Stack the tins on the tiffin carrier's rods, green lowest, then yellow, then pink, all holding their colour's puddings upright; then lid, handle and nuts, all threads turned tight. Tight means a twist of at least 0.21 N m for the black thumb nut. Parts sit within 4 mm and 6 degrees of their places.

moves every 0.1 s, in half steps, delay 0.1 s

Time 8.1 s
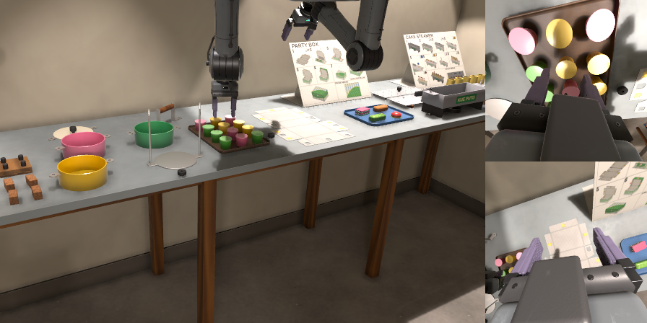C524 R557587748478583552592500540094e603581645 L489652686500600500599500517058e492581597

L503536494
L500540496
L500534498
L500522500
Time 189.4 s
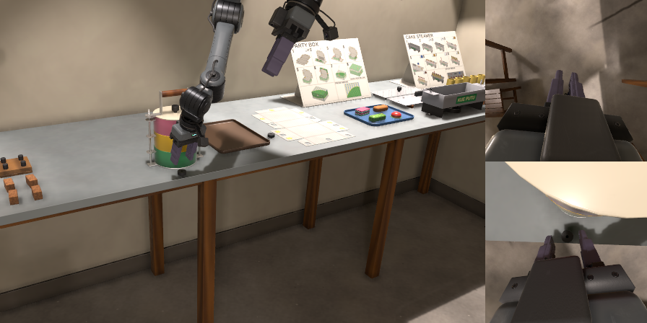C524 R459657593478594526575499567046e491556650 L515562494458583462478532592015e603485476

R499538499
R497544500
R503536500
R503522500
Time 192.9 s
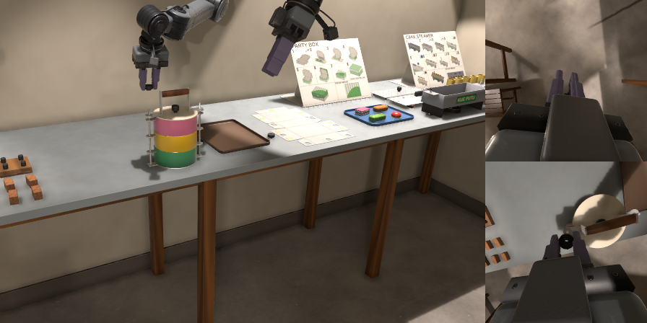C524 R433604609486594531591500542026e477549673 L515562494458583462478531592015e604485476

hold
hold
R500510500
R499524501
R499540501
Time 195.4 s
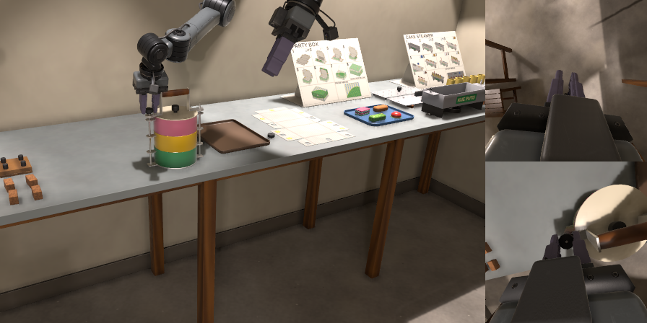C524 R432624610486594531591500542026e483552668 L515562494458583462478532592015e603485476

hold
R500500500500500500510
R500500500500500500508
hold
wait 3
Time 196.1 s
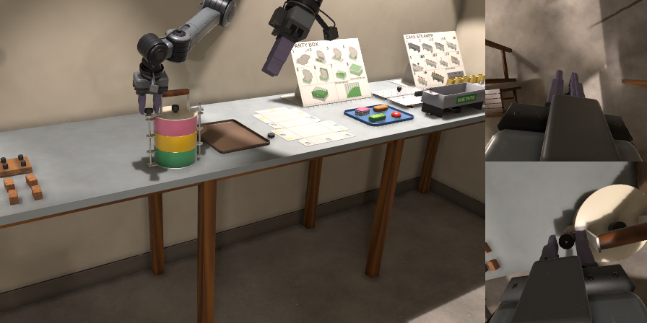C524 R432624610486594531591500542034e483552668 L515562494458583462478532592015e603485476

R500502497490500496500
R500502494472500488500
R503504497462500483500
R501504501461500482500
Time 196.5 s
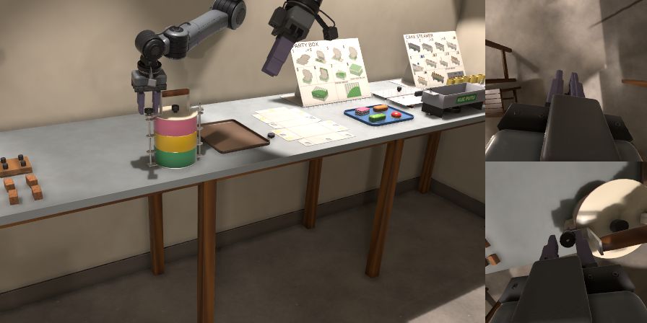C524 R432624609492598518591500542034e491554666 L515562494458583462478532592015e603485476

R501502501469474485500
R501502501486428491500
R500500503499398499500
R499500501501388501500
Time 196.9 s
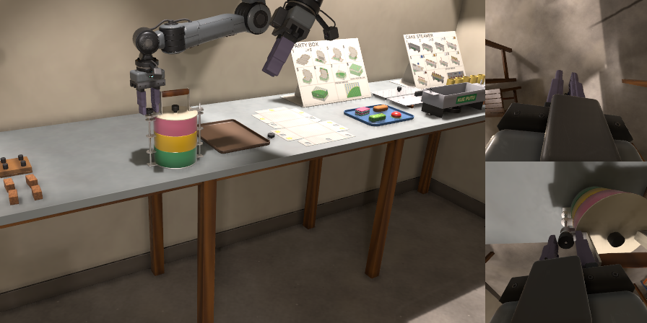C524 R433625609500600500570500571034e510556653 L515562494458583462478532592015e603485476

R500500500500388500500
R500500500499388499500
R500500500500388500500
R501500499500388500500
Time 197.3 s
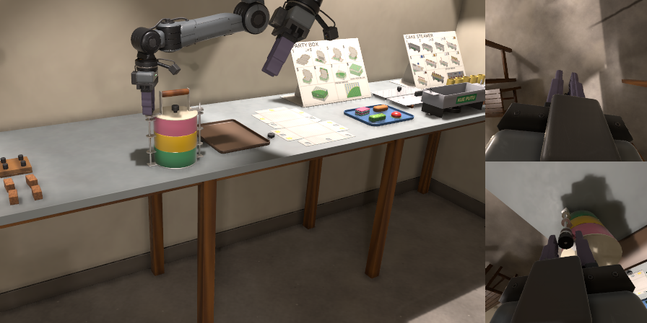C524 R433625609500600500491500600034e510556654 L515562494458583462478532592015e603485476

R500500500500388500500
R499500499500386500500
R499500499501388499500
R500500500500388497500e466500499
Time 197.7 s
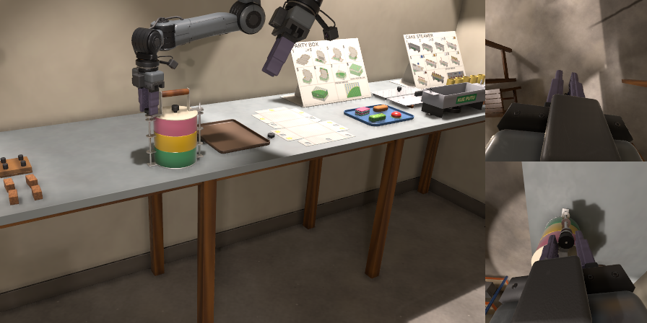C524 R433625609499600500418499557034e506556656 L515562494458583462478532592015e603485476

R500500500499388499500
R499500501500388500500
R500500500500388500500
R499500499499388499500e456498512
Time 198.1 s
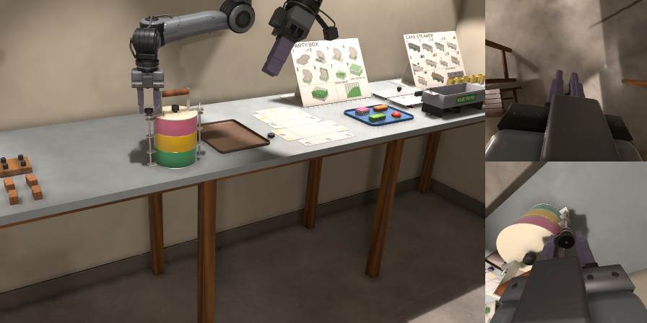C524 R433625609499600500403499474034e498556658 L515562494458583462478532592015e604485476

R500500500501388499500
R501500499501388499500
R500500500500388500500
R499500501500388500500e438476542
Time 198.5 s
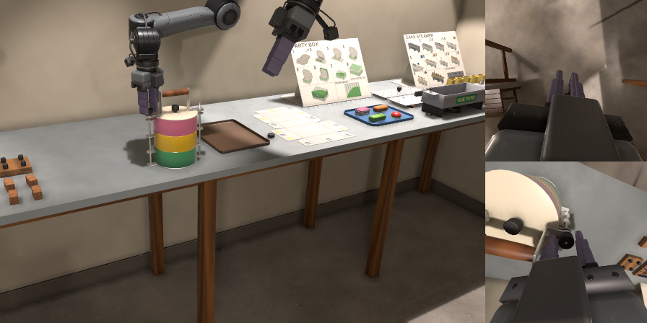C524 R433624609500600500457500410034e486554663 L515562494458583462478532592015e604485476

R500500500500388497500
R501500499500388497500e447474531
R499500501500388500500
R500500500499388499500e455472526
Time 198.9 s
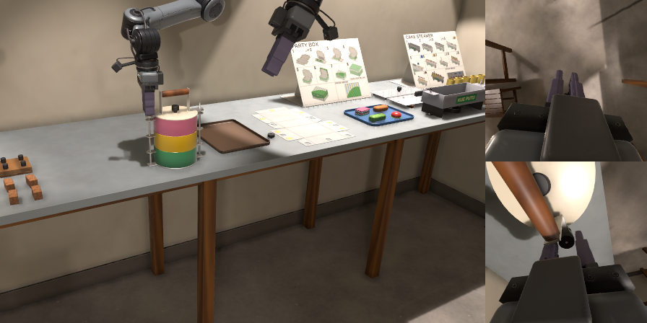C524 R433625609500600501542501409034e473548671 L515562494458583462478532592015e604485476

R499500499499388499500
R501500499499388499500
R501500501500388500500e461474515
R500500500500388500500
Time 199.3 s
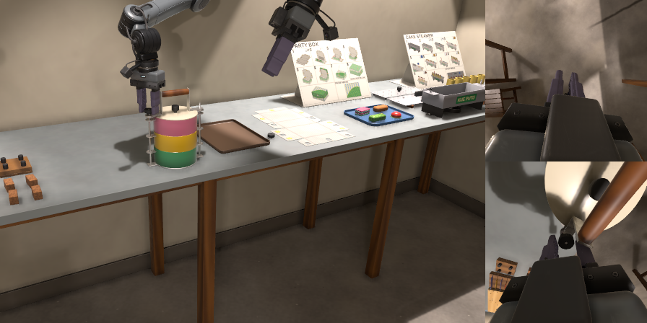C524 R433625609500600500596500473034e462541676 L515562494458583462478532592015e604485476

R501500499499412499466
R497498500499458499500
hold
hold
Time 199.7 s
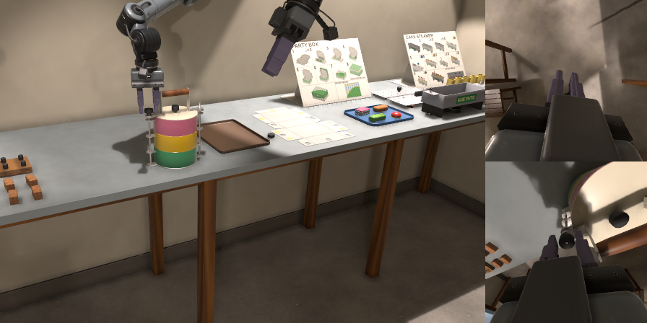C524 R432625609500600500597500523034e456537677 L515562494458583462478532592015e604485476

hold
hold
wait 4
R500500500500550500500e521516496
R500500500500598500500
